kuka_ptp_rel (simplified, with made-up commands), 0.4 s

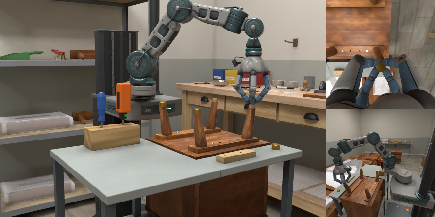R joints 22 -61 29 83 1 67 -7, 560 212 166, 2 0 -100, 71 70 1, 19, tips 0 -18 155, 20 0 156, 0 20 156, -18 0 156. Torso joints 579. Base. Camera 1450 -780 321, -82 55 -15, 55 83 0

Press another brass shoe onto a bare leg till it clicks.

PTP_REL {A1 0.37, A2 -0.25, A3 1.18, A4 1.16, A5 -0.16, A6 -2.35, A7 0.06}
GRIP(4.4)
